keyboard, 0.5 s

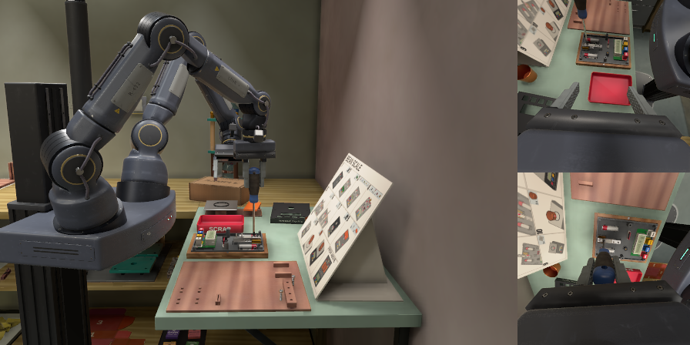R -11 257 1150, 0 100 1, -97 0 -23, 33. L -92 285 1374, 3 71 -71, -100 0 -4, 90. Base. Camera 443, 0 19 98, 100 -1 0

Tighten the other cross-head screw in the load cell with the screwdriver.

R> d1 r7 w1 e34 x33
